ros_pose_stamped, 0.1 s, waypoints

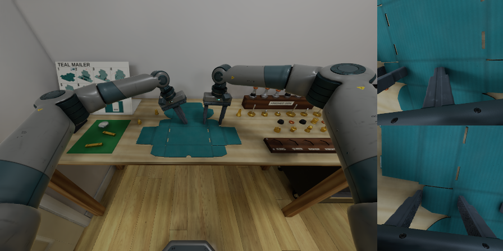R 686 -132 14, 0 5 -100, 0 100 5, 76. L 688 18 16, 1 -41 -91, 1 91 -41, 0. Base. Head 0 40. Camera 139 0 452, 76 0 -65, 0 -100 0
right_pose: {position: {x: 0.6862, y: -0.1319, z: 0.0144}, orientation: {x: 0.000, y: 1.000, z: 0.024, w: 0.000}}
right_gripper: {position: 0.0762}
left_pose: {position: {x: 0.6878, y: 0.0181, z: 0.0163}, orientation: {x: 0.003, y: 0.977, z: -0.212, w: 0.004}}
left_gripper: {position: 0.0000}
base: {forward: 0.0000, left: 0.0000, turn_left: 0.000}
head: {pan: -0.001, tilt: 0.701}

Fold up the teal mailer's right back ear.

right_pose: {position: {x: 0.6873, y: -0.1275, z: 0.0309}, orientation: {x: 0.003, y: 1.000, z: 0.028, w: 0.001}}
right_gripper: {position: 0.0750}
left_pose: {position: {x: 0.6877, y: 0.0181, z: 0.0082}, orientation: {x: 0.002, y: 0.978, z: -0.209, w: -0.002}}
left_gripper: {position: 0.0001}
base: {forward: 0.0000, left: -0.0002, turn_left: 0.001}
head: {pan: -0.015, tilt: 0.698}
